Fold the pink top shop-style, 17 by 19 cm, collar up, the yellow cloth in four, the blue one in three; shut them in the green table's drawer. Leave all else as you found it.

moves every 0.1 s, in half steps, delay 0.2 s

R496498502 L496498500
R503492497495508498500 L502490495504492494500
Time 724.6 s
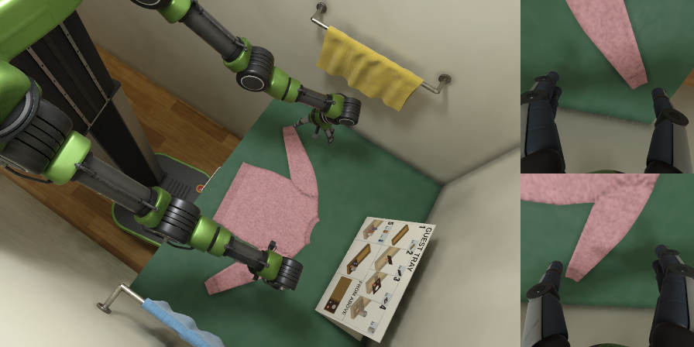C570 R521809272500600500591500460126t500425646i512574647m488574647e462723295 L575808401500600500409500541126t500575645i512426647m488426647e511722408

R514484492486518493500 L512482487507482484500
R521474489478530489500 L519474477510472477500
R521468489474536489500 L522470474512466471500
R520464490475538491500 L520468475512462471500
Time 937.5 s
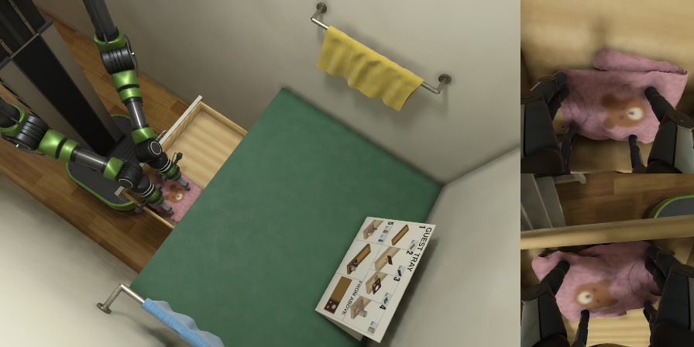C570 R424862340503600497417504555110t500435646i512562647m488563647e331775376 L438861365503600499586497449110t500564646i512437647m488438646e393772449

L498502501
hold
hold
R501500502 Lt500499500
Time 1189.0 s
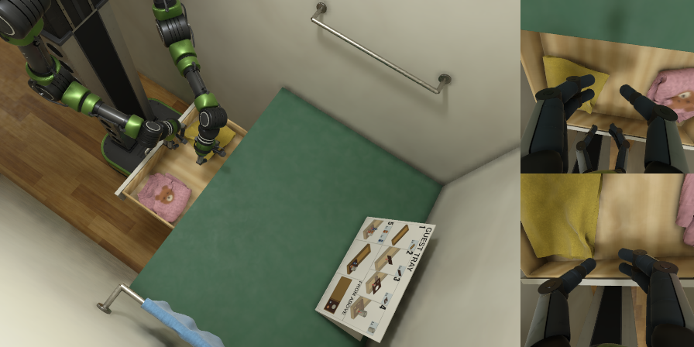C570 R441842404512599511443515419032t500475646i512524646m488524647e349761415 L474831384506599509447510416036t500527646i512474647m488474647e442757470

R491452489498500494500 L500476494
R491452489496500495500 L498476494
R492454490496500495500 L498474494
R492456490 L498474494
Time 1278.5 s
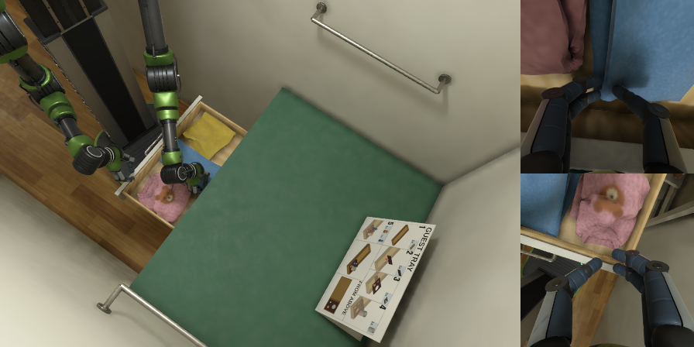C570 R400830361527595484486487402014t500484645i512515647m488515647e333782423 L467864360522596482553503585015t500516644i512483646m488484646e434772432

hold
L499498503507498497500t500503500i500497500m500497500
L500496504512496493500t500504500m500496500
L502494506512496493500t500506500i500494500m500494500
L503496507510498494500t500503500i500497500m500497500
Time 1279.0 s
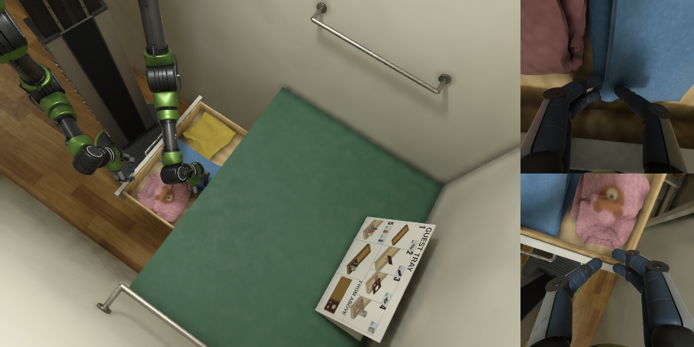C570 R400830361527595484486487402014t500484645i512515647m488515647e333782423 L467864360522596483553503585020t500519646i512482647m488482647e434772431

L504498509t500506500i500494500m500494500
L504498509502500499500t500503500i500497500m500497500
L505498511496500502500t500506500i500493500m500493500
L505500511493502505500i500495500
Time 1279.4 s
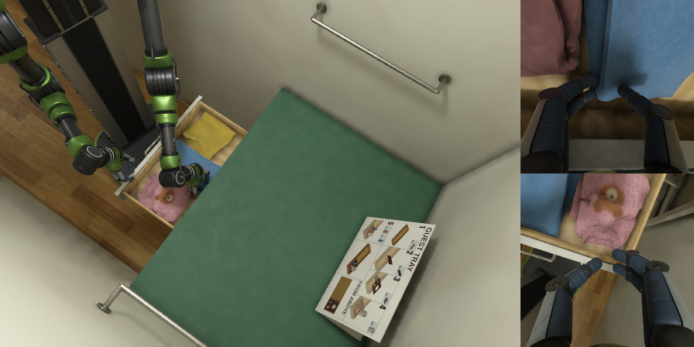C570 R400830361527595484486487402014t500484645i512515647m488515647e333782423 L468863361526596489552496586029t500524646i512478647m488478647e434769427

L504502509488504507500
L505504507484504509500
L504504505486504508500
L503502503488504507500
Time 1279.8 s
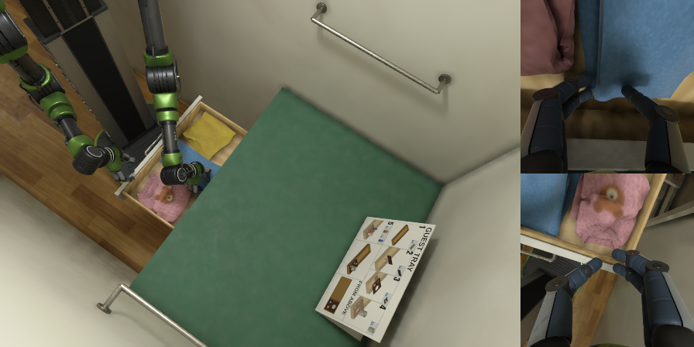C570 R400830361527595484486487402014t500484645i512515647m488515647e333782423 L468864362524596487552499585042t500530646i512471647m488471647e434772431

L501500502
Lt500499500i500501500m500501500
L498500501t500495499i500504499m500504499
L497500499498500501500t500497500i500504500m500504500
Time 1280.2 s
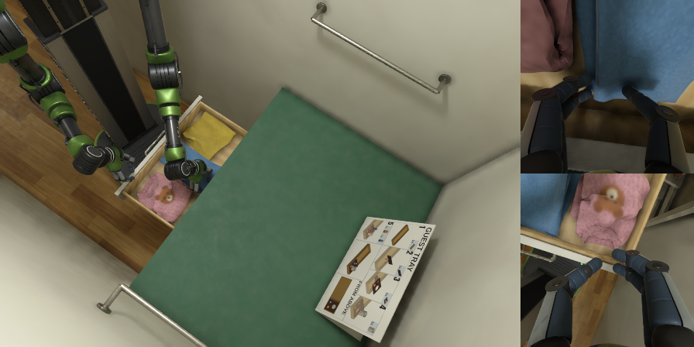C570 R400830361527595484486487402014t500484645i512515647m488515647e333782423 L469864362520596479554507584043t500530646i512470647m488470647e435775437

L497500497t500495499i500504499m500504499
L496500495496502502500t500490497i500508498m500508498
Lt500498500i500501500m500501500
L497500497496502502500t500492498i500507499m500506499
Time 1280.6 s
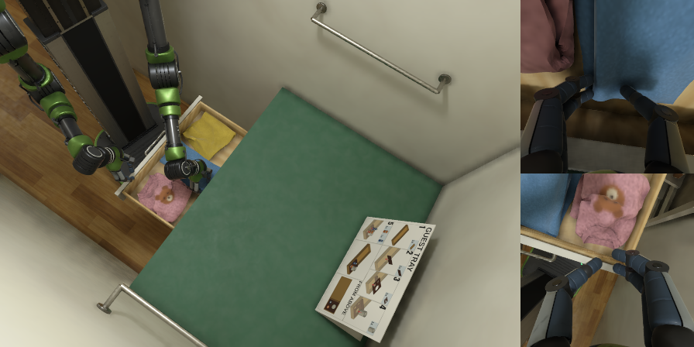C570 R400830361527595484486487402014t500484645i512515647m488515647e333782423 L469864362519596479554508584036t500527645i512474646m488474646e435775437

L497498497t500485495i500513497m500513497
L497498497496500502500t500478491i500518494m500518494
L497498497496500502500t500481492i500516495m500516495
L497498497497500503500t500492498i500509498m500508498
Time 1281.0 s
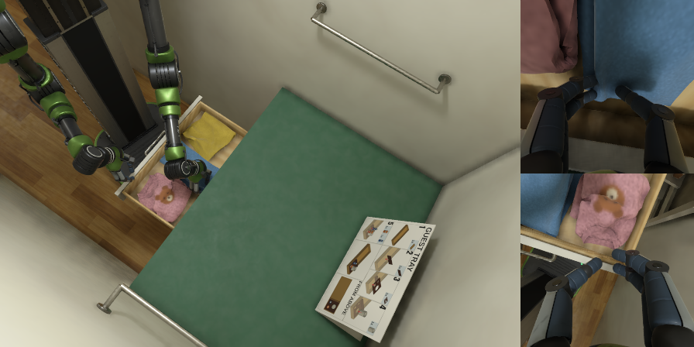C570 R400830361527595484486487402014t500484645i512515647m488515647e333782423 L468864361518596477555510583019t500517643i512481645m488481645e434775438

L497498497497502503500t500501503i500501502m500501502
L498498496t500506505i500497503m500497503
L499500498496502502500t500507504i500496502
Lt500506504i500497502m500497502
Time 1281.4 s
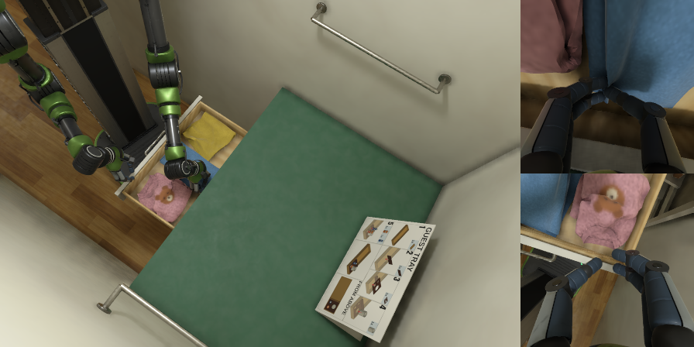C570 R400830361527595484486487402014t500484645i512515647m488515647e333782423 L467864360517595475555512583000t500505639i512492643m488491643e434775438

Li500498501
L499498503t500502501i500498501m500498501
Lt500508501i500494501m500494501
Lt500509502
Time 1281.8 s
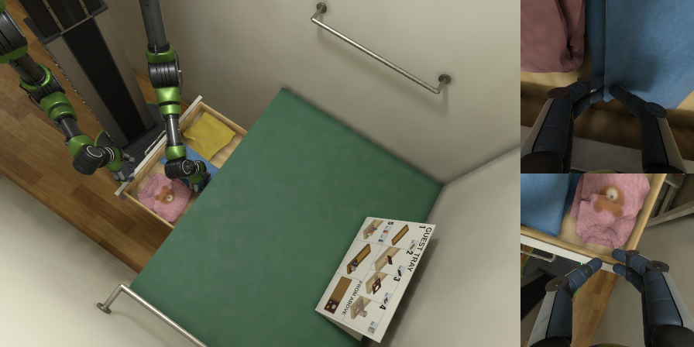C570 R400830361527595484486487402014t500484645i512515647m488515647e333782423 L467864359516595474556514582007t500512644i512488646m488488646e435776438

Lt500509502
Lt500507501
hold
hold
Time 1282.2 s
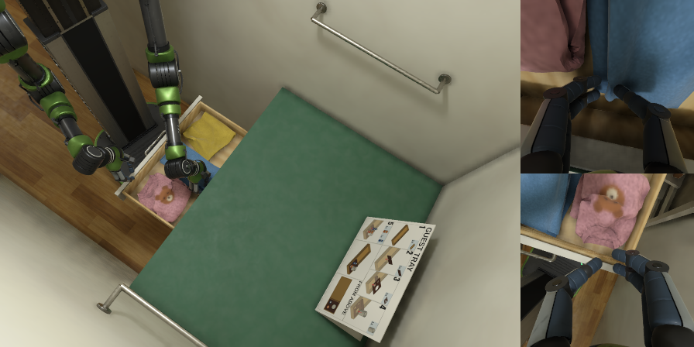C570 R400830361527595484486487402014t500484645i512515647m488515647e333782423 L467864359516595473556514582019t500518645i512483646m488483646e434776439

Lt500503501
L501502502502498499500
L498500501512496493500t500502501
L497498499523492486500t500505501i500497500m500497500
L496494500529490482500
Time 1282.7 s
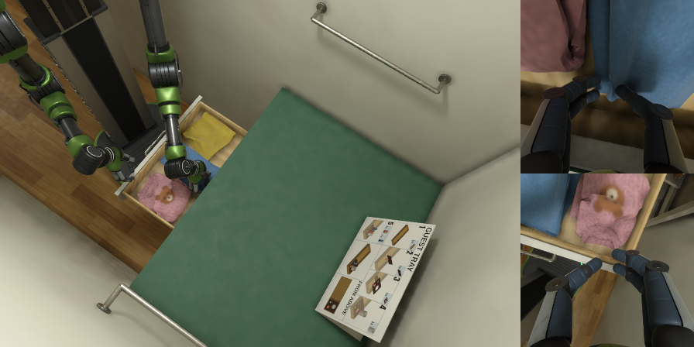C570 R400830361527595484486487402014t500484645i512515647m488515647e333782423 L467864359516595474555513582021t500520645i512482647m488482647e434776438

L498492501529490482500t500506501i500496500m500496500
L500492506523492486500t500504500i500496500m500496500
L501492508t500501499i500496500m500496500
L503494512t500502499i500495500m500495500
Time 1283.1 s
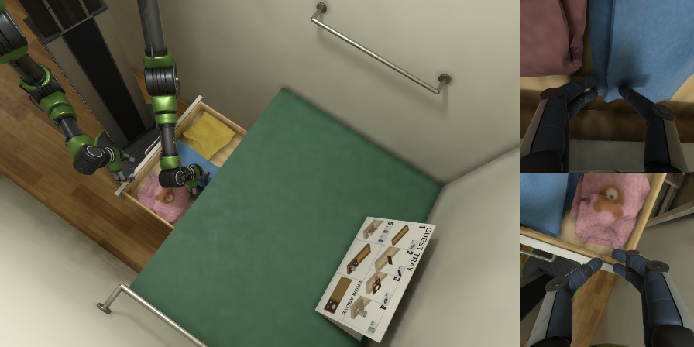C570 R400830361527595484486487402014t500484645i512515647m488515647e333782423 L467864360526596490551495586030t500526646i512479647m488479647e434769426

L505496511500500500500i500496500
L505498513t500504500i500494500m500494500
L506498510496500502500i500496500m500496500
L506500510496502502500t500505500i500494500m500494500
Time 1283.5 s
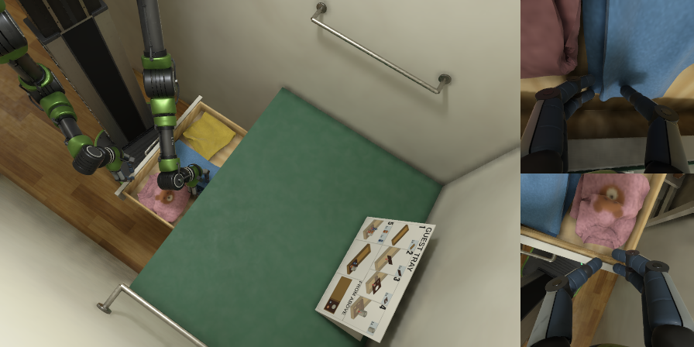C570 R400830361527595484486487402014t500484645i512515647m488515647e333782423 L468863361528596494550491586037t500528645i512474647m488474647e434766422

L506500510494502502500t500503500i500497500m500497500
L504500509493502505500t500506500i500494500m500494500
L505500511491502506500
hold
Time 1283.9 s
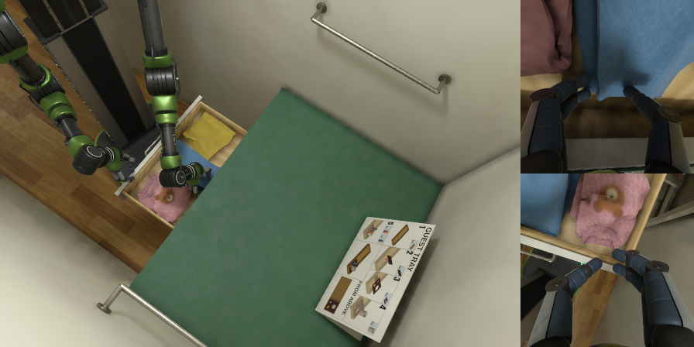C570 R400830361527595484486487402014t500484645i512515647m488515647e333782423 L469863362527596492551493586046t500532645i512469647m488469647e434769427

hold
hold
hold
L501502502493502503500
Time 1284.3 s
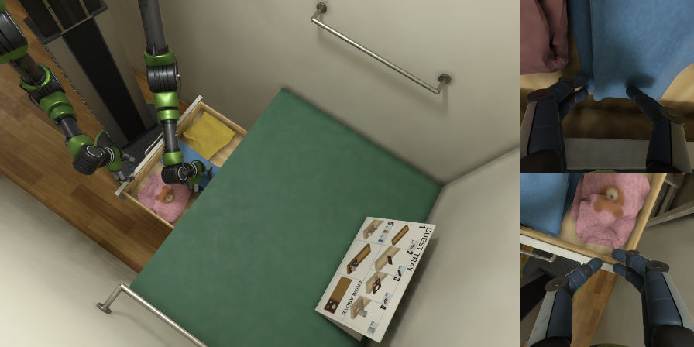C570 R400830361527595484486487402014t500484645i512515647m488515647e333782423 L469863363525596488552497586054t500536645i512465647m488465647e434772431

L502504504488504507500
L502504506486506508500
L502502504488504507500
hold
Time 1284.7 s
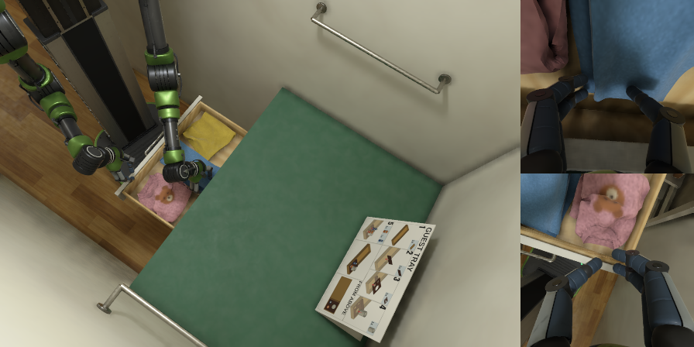C570 R400830361527595484486487402014t500484645i512515647m488515647e333782423 L469864363523596485552500585054t500536645i512465647m488465647e435773434

L501500502494502502500t500499500i500501500m500501500
L499500498t500496500i500503500m500503500
Lt500497500
L497500497498500501500t500495499i500504499m500504499
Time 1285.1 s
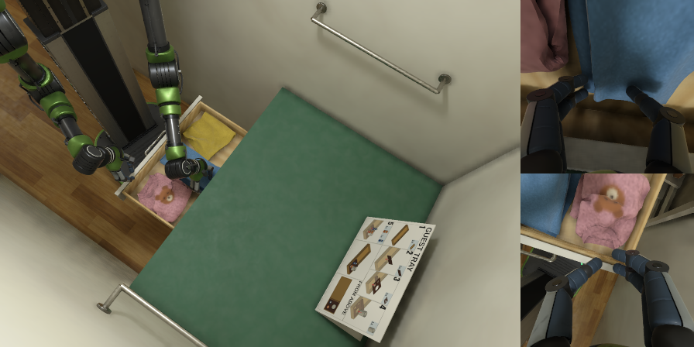C570 R400830361527595484486487402014t500484645i512515647m488515647e333782423 L469864363520596480554507584054t500536645i512465647m488465647e435775438

L497500497t500488497i500510498m500510498
L496500495t500498500i500502500m500502500
L496500495498500501500t500492499i500506499m500506499
L496498495496502502500t500485496i500512497m500512497
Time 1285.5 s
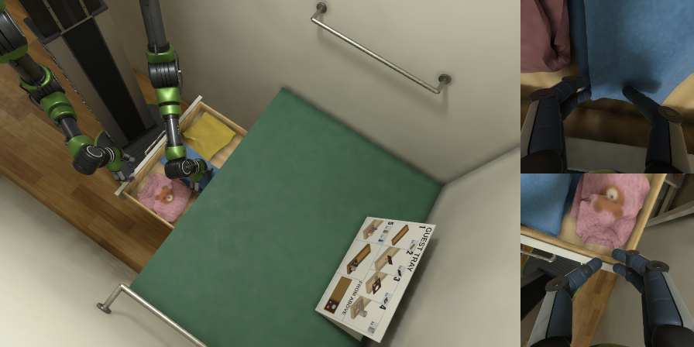C570 R400830361527595484486487402014t500484645i512515647m488515647e333782423 L469864363520596479554507584039t500528644i512472645m488472645e435775438

L497498497t500477492i500519495m500519495
L497498497t500480493i500517496m500517496
L497500497498500501500t500490497i500510498m500510498
L497500497497500503500t500516508i500490505m500490505
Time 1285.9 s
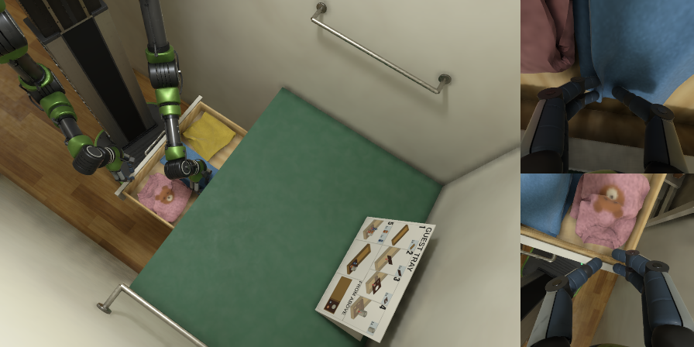C570 R400830361527595484486487402014t500484645i512515647m488515647e333782423 L468864362519596478555509583009t500511639i512485643m488485643e434775438

L497498497t500517508i500489505m500489505
L498498496496502502500
L498498496496502502500
L498496496t500502501
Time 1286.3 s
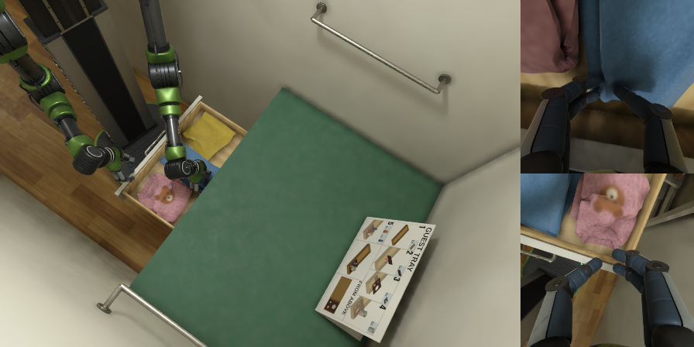C570 R400830361527595484486487402014t500484645i512515647m488515647e333782423 L468864361517596476555511583021t500519644i512481646m488481646e435775438

L500494496t500502501
L500492494496500502500
L496492491495502504500
L493494488493502505500
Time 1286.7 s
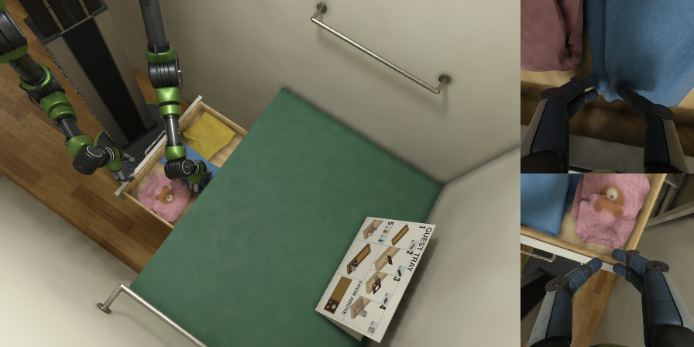C570 R400830361527595484486487402014t500484645i512515647m488515647e333782423 L468864360517595475555512582026t500522645i512480646m488480646e435775438

L490496485493502505500t500499500
L489496483493502503500
L488496481494502502500
L490496485494502502500
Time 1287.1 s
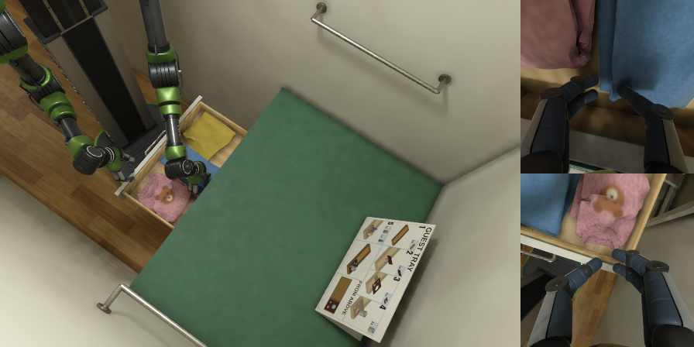C570 R400830361527595484486487402014t500484645i512515647m488515647e333782423 L467863358514595472556516582026t500523646i512480646m488480646e435776438

L490496487
L494490491
L497482497498500501500
L499470503
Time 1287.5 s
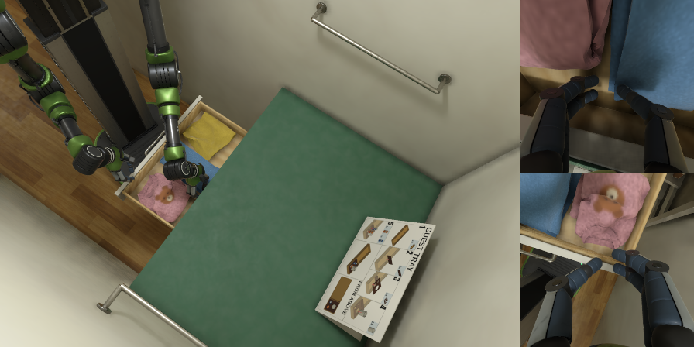C570 R400830361527595484486487402014t500484645i512515647m488515647e333782423 L465862355513594469556519581025t500522646i512480646m488480646e434775437

L500460506
L501452508504498498500
L503450512507498497500
L502450514511496495500
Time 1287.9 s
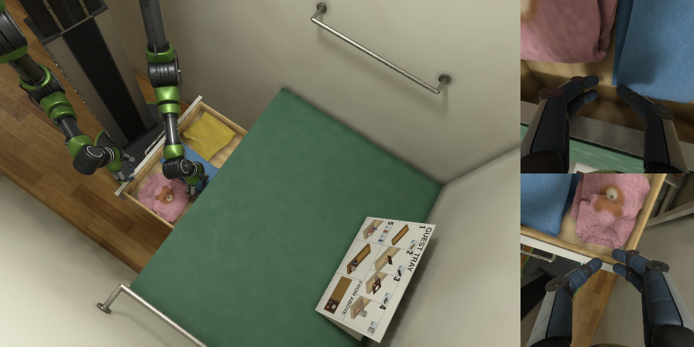C570 R400830361527595484486487402014t500484645i512515647m488515647e333782423 L465858355513594469556519580025t500522646i512480646m488480646e434776439

L499450520514496497500
L499452524514496497500
L499454529514496497500
L497458536511496495500
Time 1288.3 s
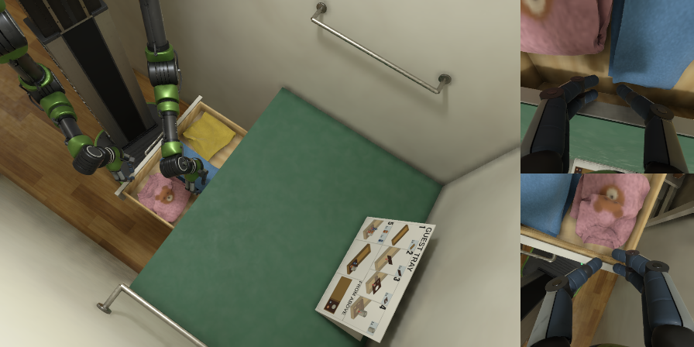C570 R400830361527595484486487402014t500484645i512515647m488515647e333782423 L465849357515596475555513583025t500522646i512480646m488480646e434777440

L498462538511496495500
L499470535509496496500
L500478526507498497500
L498486516
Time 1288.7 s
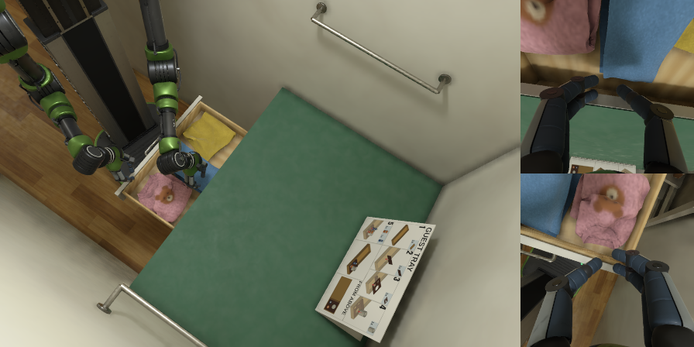C570 R400830361527595484486487402014t500484645i512515647m488515647e333782423 L465843363518597482553506584025t500522646i512480646m488480646e433778442

hold
hold
hold
R498500505 L500496504
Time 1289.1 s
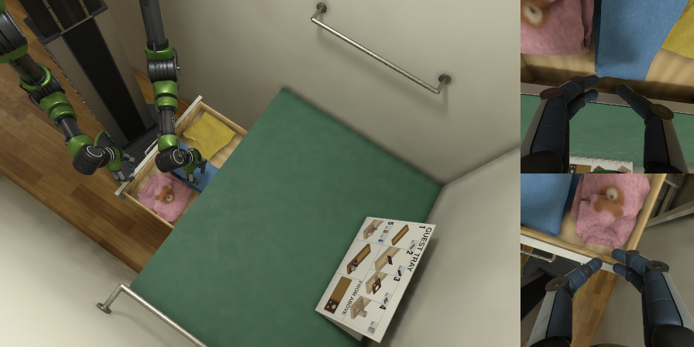C570 R400830361527595484486487402014t500484645i512515647m488515647e333782423 L465841365519597484553504585025t500522646i512480646m488480646e432778444

R493502509 L501492508497500503500
R487506516 L499484513493500505500
R481510523497498499500 L498476520490500506500
R475516530 L496468528489500509500
R471520535497498497500 L495462535485500510500
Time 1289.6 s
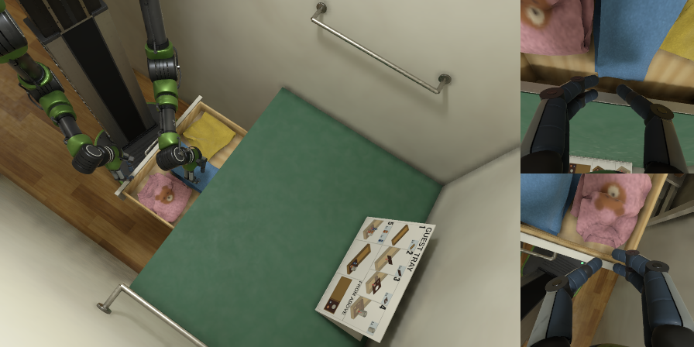C570 R400831362527595484486487402014t500484645i512515647m488515647e332782424 L465840366518597483553505585025t500522646i512480646m488480646e432779446

R471524540 L492460540483500511500
R472526542497498497500 L491460542481500512500
R475528540 L490462543482500514500
R478530537497498497500 L490464545482500514500
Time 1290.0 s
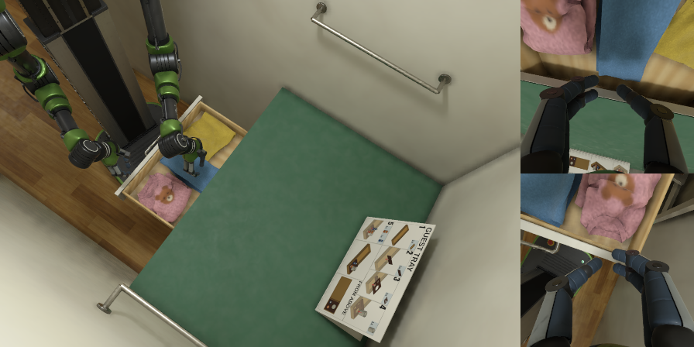C570 R395834367528594483487486402014t500484645i512515647m488515647e328779430 L464834370512596475552515584025t500522646i512480646m488480646e432782454

R482532535 L488468546481500512500
R485536536498498496500 L487470547481500512500
R488538539496498495500 L485472549483500511500
R492540540495498493500 L485474549485500510500
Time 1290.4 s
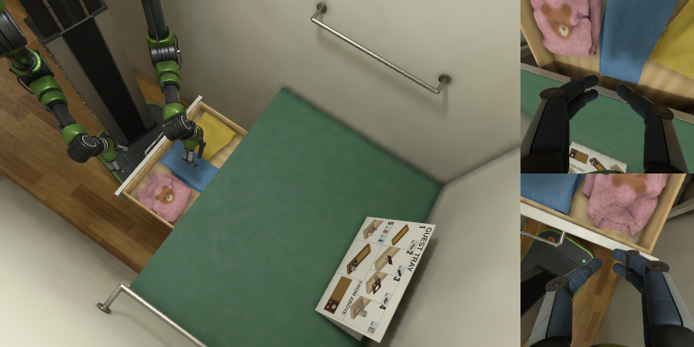C570 R392839373530594481488484402014t500484645i512515647m488515647e323776436 L462828377505594465550528582025t500522646i512480646m488480646e431784465

R494542539495498493500 L484476552485500510500
R495544536495498493500 L483478552485500510500
R496546528 L481478553485500510500
R498546520495500493500 L479480554487502510500
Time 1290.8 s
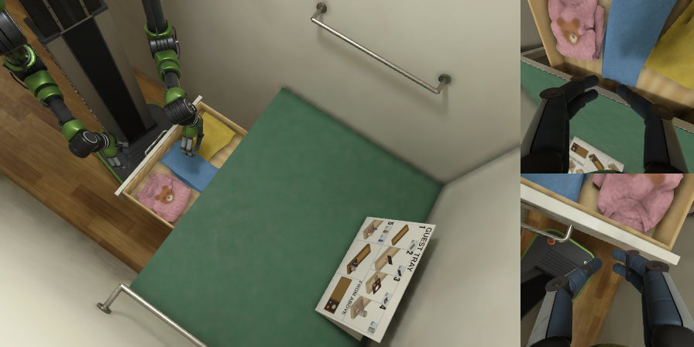C570 R391846379533592480488483402014t500484645i512515647m488515647e318773439 L460824385499590456548538579025t500522646i512480646m488480646e428785476

R500546511494500491500 L477482555487502510500
R502546506495502489500 L477484555487502510500
R504542500496502491500 L480488551487500510500
R506536498497502493500 L481490544489500509500
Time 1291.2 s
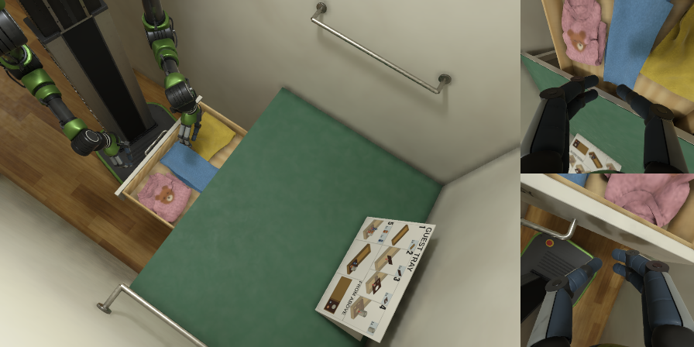C570 R391854383537590477488480403014t500484645i512515647m488515647e315772440 L456820395493585448546549574025t500522646i512480646m488480646e424785488

R505528496498502494500 L485494532491500506500
R505518496 L489496522
R504510498498500496500
R502504499 L498498505498500501500
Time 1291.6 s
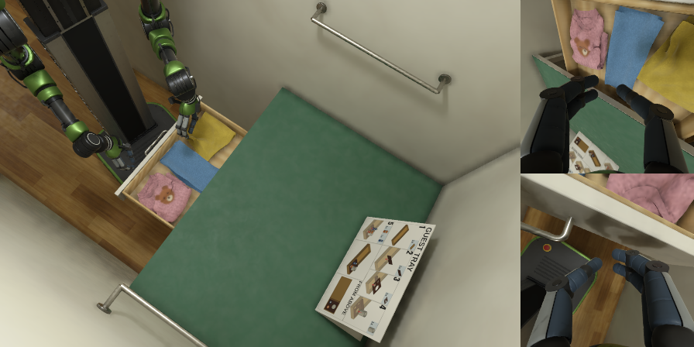C570 R391860383540588475486479403014t500484645i512515647m488515647e316772440 L453818402489582443544555571025t500522646i512480646m488480646e420783497

L501500502
hold
hold
hold
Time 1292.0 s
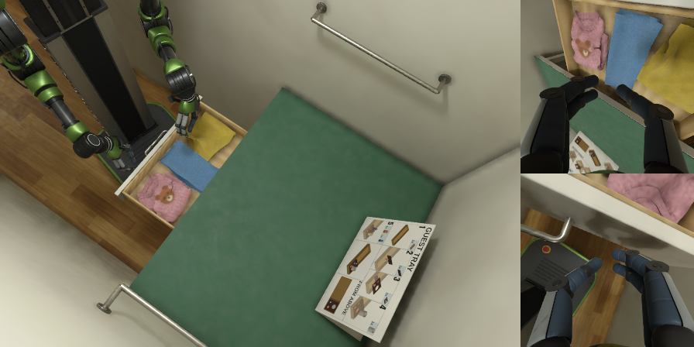C570 R392861382541587475486479403014t500484645i512515647m488515647e317773440 L453818402489581442544556570025t500522646i512480646m488480646e419783499

hold
hold
R499500498 L499500498
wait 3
R502500499
hold
R506500498500502500500
R507500497499502498500
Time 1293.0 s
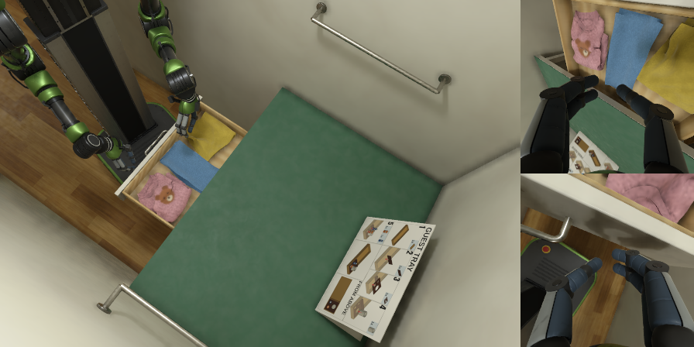C570 R392861382541587475486479403014t500484645i512515647m488515647e317773440 L453818402489581442544556570025t500522646i512480646m488480646e419783499

R510500494
R512500493498502496500
R514500492498502496500
R518500491500504496500
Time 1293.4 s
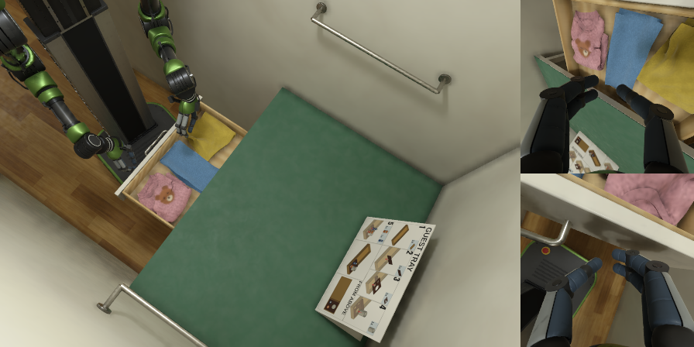C570 R393861382542587474485479403014t500484645i512515647m488515647e317773439 L453818402489581442544556570025t500522646i512480646m488480646e419783499

R521500487500504494500
R524500486500504494500
R528500484499504492500
R534500482499504492500i500502501
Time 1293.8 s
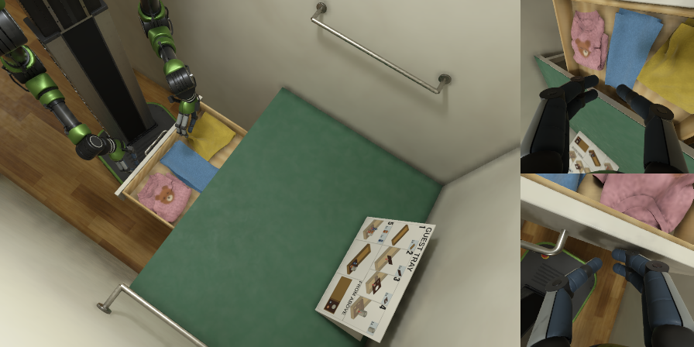C570 R396861380543586473483479404013t500484645i512514646m488515647e317774437 L453818402489581442544556570025t500522646i512480646m488480646e419783499

R538500478498504490500
R542500476498504490500
R544502476497504488500i500503501
R546502475497506488500
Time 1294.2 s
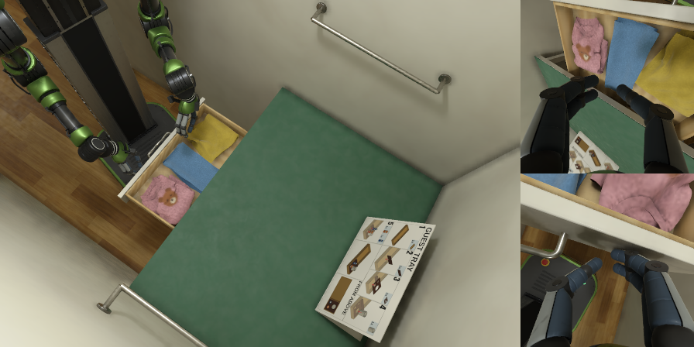C570 R400862377546584472479479404013t500484645i512514646m488515647e319775435 L452818402489581442544556570025t500522646i512480646m488480646e419783499

R546500475497506488500
R546500475497506488500
R547500472497506488500
R547500472497506488500
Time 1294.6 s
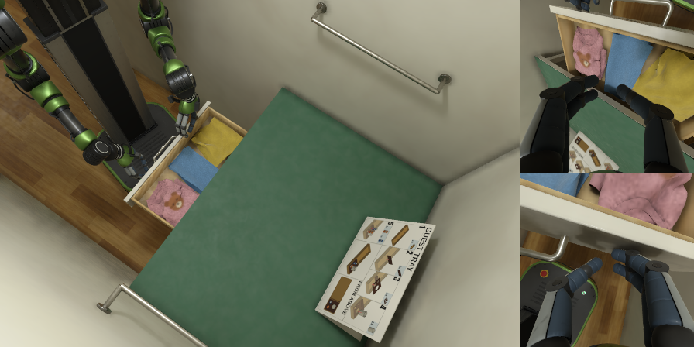C570 R406862374550581469474480406014t500484645i512515646m488515647e321777431 L453818402489581442544556570025t500522646i512480646m488480646e419783499

R549500471497504488500
R549500471497504486500
R548500474498504486500i500503501
R548500474499506487500
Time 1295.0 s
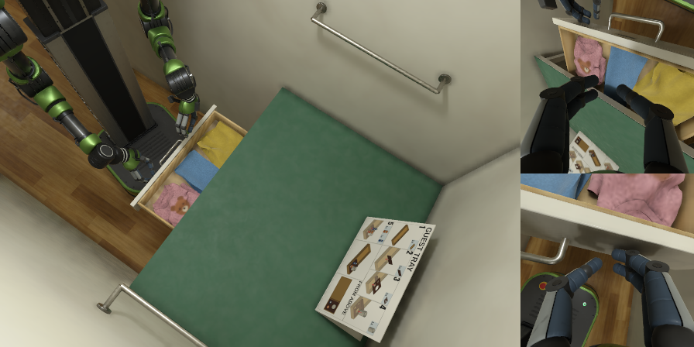C570 R413862369554577466470480407014t500484645i512515646m488515647e323779427 L453818402489581442544556570025t500522646i512480646m488480646e419783499

R548500474499506487500
R547500472497506488500
R547498472497504488500i500501501
R547498472499504487500
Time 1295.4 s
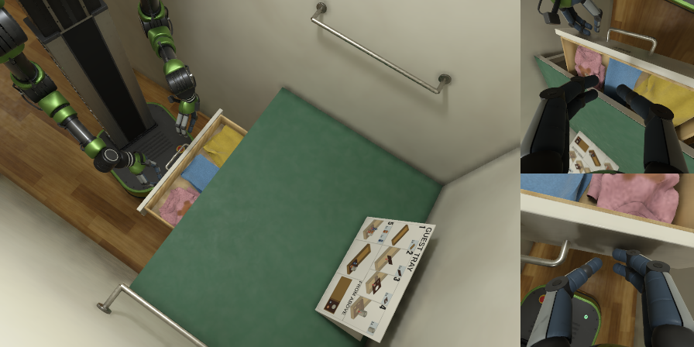C570 R420862366558574464466482408014t500484645i512516646m488515647e326781423 L453818402489581442544556570025t500522646i512480646m488480646e419783499

R547498472498504486500
R549498471498504486500
R548500474499504487500i500501501
R550498473499504487500
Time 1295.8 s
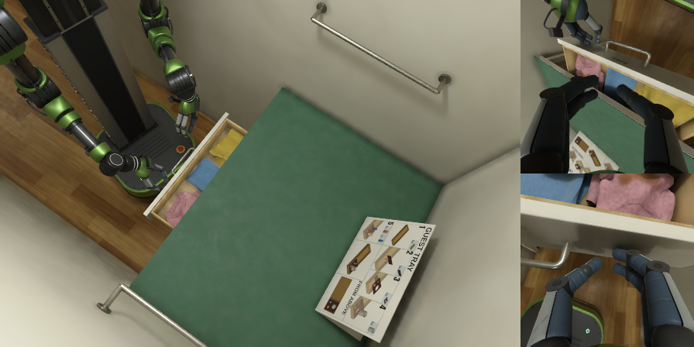C570 R428863361562569462462484409014t500484645i512516647m488515647e330783419 L453818402489581442544556570025t500522646i512480646m488480646e419783499

R548498474499504487500
R547498472499504487500i500500501
R547500472499504487500
R548500474498504486500i500499501
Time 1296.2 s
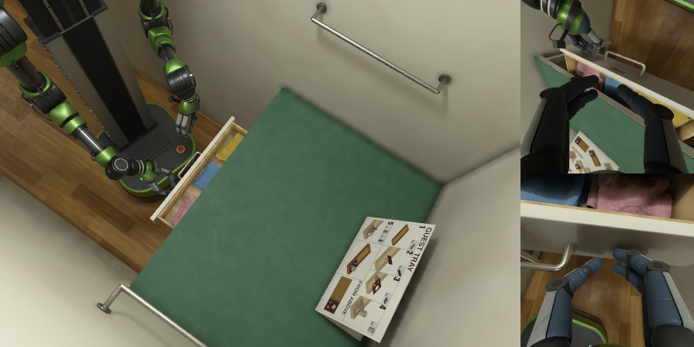C570 R435863357565564460458487410015t500484645i512516647m488515647e335784414 L453818402489581442544556570025t500522646i512480646m488480646e419783499

R548498474498504486500
R548498474499504487500i500499500
R548498474499504487500
R546498475500504489500i500498499
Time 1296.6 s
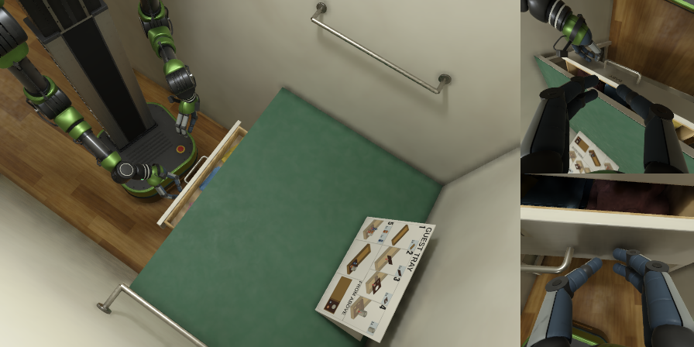C570 R442863353569559458455489412015t500484645i512516648m488515647e340785410 L453818402489581442544556570025t500522646i512480646m488480646e419783499

R542498476498504490500
R538498478498502490500
R535498479498502490500
R534498482499502492500
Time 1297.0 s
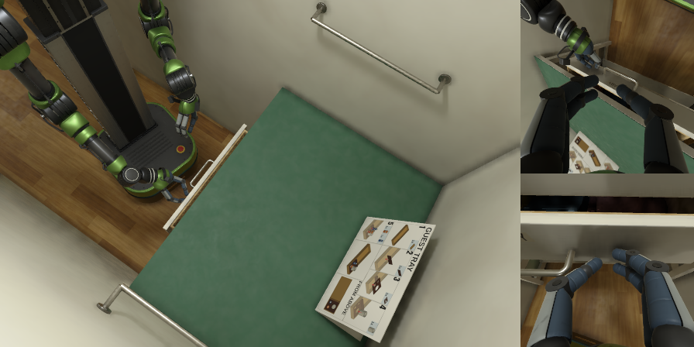C570 R449863349571554456451492413014t500484645i512515647m488515647e345785405 L453818402489581442544556570025t500522646i512480646m488480646e419783499

R530498483499502492500
R527498487499500492500
R523498488500500494500
R521498489500500496500
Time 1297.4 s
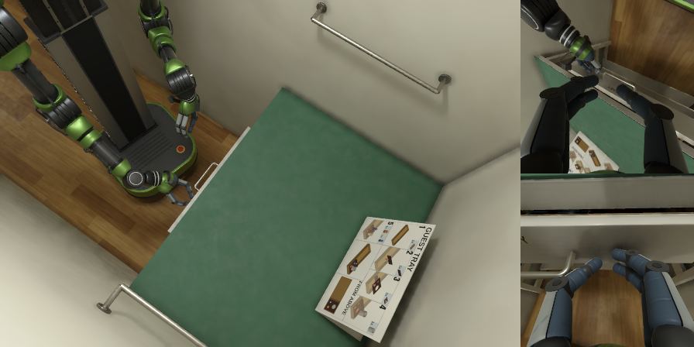C570 R454863346573551454450494414014t500484645i512515646m488515647e349785401 L453818402489581442544556570025t500522646i512480646m488480646e419783499

R520496490500500496500
R516496491
hold
R509496496499500498500
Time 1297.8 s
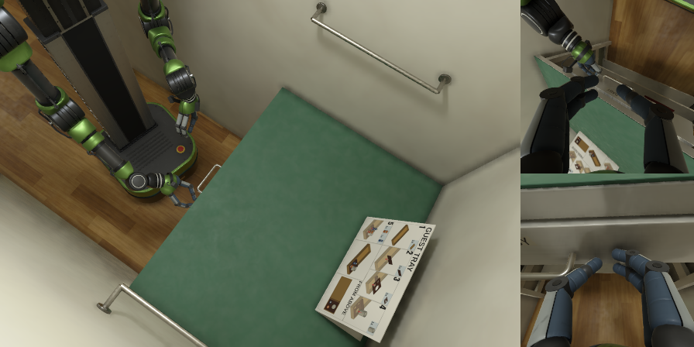C570 R457863344574548454449496414014t500484645i512515646m488515647e352785399 L453818402489581442544556570025t500522646i512480646m488480646e419783499

hold
Ri500500501
hold
hold
